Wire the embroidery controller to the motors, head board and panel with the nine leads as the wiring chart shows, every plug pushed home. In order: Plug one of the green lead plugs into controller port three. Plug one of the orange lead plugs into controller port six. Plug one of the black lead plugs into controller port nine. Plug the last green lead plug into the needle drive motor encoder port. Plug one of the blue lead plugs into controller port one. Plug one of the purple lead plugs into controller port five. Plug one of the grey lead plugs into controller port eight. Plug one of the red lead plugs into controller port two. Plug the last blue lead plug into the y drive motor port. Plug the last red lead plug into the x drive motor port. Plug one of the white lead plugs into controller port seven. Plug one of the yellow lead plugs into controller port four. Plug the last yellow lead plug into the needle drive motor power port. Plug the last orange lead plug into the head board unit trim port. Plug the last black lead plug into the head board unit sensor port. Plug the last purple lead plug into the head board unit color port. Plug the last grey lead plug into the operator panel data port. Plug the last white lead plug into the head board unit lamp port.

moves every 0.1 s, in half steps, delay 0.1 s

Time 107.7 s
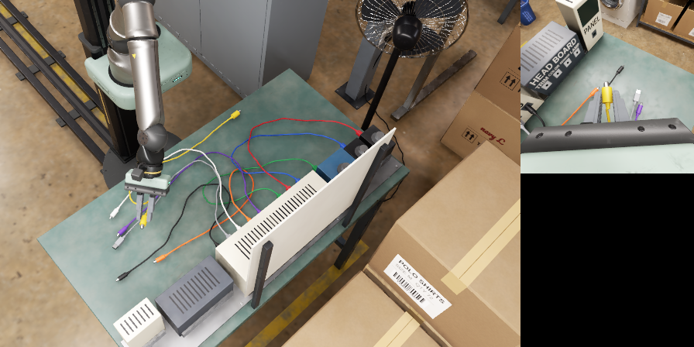C559 R448819403494574433400500509017e435725517

R612504548501470498500
R614508549500468500500e512496515
R614514551500468500500
R612518550500468500500
R614520549500468500500
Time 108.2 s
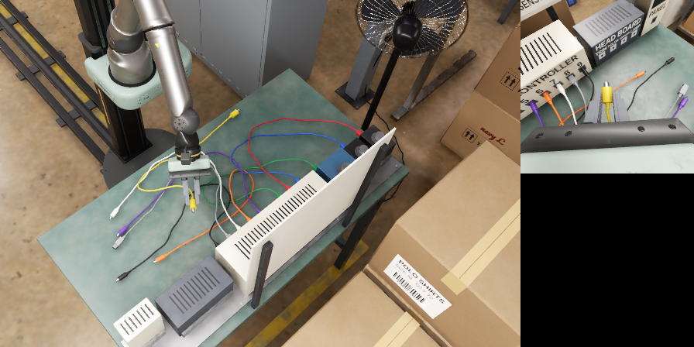C559 R479821417514574434402500479017e440724522

R614520549500468500500
R612520550500466500500
R612522550501466498500
R610532543501466498500
R603542534500466500500
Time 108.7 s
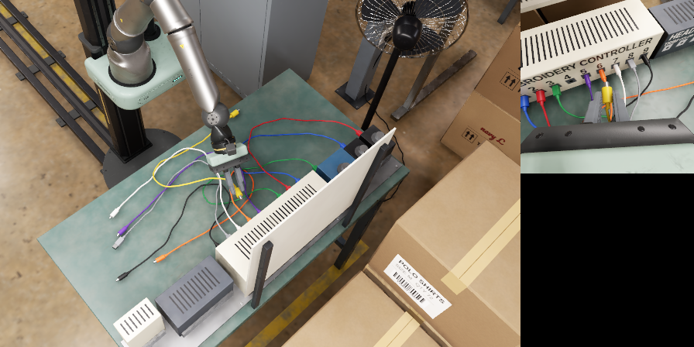C559 R511827431534574442414500449017e448729520

R574558513500472500500
R545564493501478498500
R528552481501486498500
R519532477498492499500
R511514487
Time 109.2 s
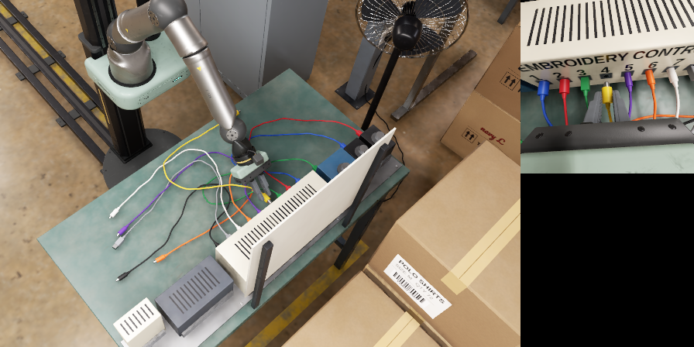C559 R527842431546574450426500432017e455739509

R502504494500500500500
hold
hold
R503498497
R507498494
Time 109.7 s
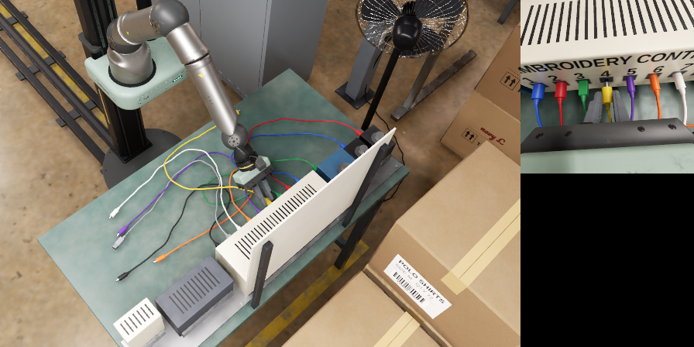C559 R528843430546574451427500432017e455739509

R508500490
R510500489
R516500485
R520500480
R517500483
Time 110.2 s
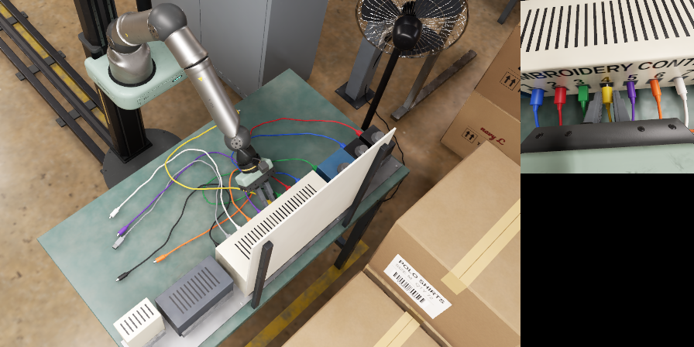C559 R530843427545574451427500432017e453742504

hold
hold
R506500496
R503500499497500497510
R502500501
